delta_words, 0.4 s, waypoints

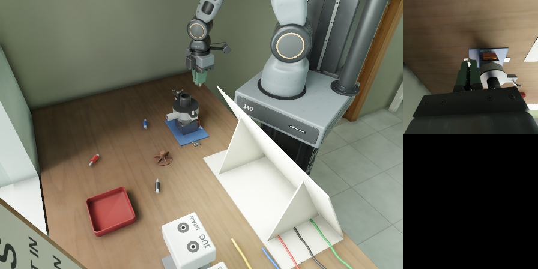R -3 566 948, -1 100 1, 58 1 -82, 4. Base. Camera 722, 1 66 75, 100 -1 0

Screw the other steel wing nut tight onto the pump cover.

R left 14 up 27 near 108 tipnear 1 ccw 9 close 4 B500500500
